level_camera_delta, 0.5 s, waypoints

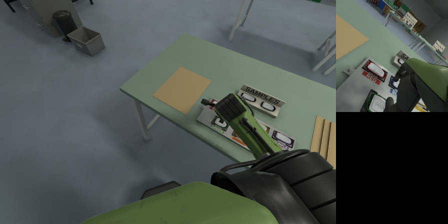R 256 550 338, 9 100 0, 62 -5 78, 26, tips 16 19 108, 16 77 111, 6 43 74, -10 40 66. Base. Camera 601, 0 84 54, 100 0 0

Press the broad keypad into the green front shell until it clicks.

R543429557510506485523t500483516i499514515m500500500r500500500 B500500500
